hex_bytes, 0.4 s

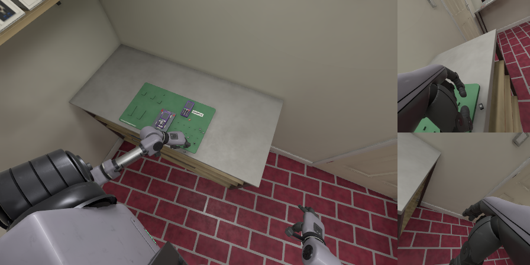R 415 758 -90, 0 100 0, 70 0 71, 96, tips 15 -12 123, 26 105 124, 5 106 125, -16 106 122, -40 102 103. L -93 837 257, 13 99 -3, -97 12 -22, 7, tips 15 -30 109, 22 -62 110, 5 -43 74, -11 -40 66, -27 -37 60. Base. Head 45 68. Camera 889, 0 92 38, 100 0 0

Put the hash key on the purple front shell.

80080080080080080000080080080080080080080080080080080080080080080087E7D29117E18419D0ED3800800800800800800800800800800800800800800800800800800800800
